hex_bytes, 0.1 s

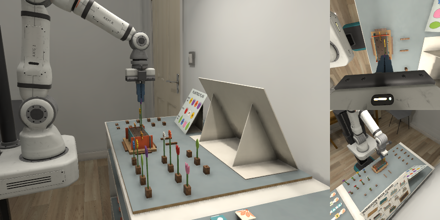R -100 161 969, -1 100 0, 95 1 30, 1. Camera 359, 0 21 98, 100 1 0

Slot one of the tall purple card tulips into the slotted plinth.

80280280E800800800FFB
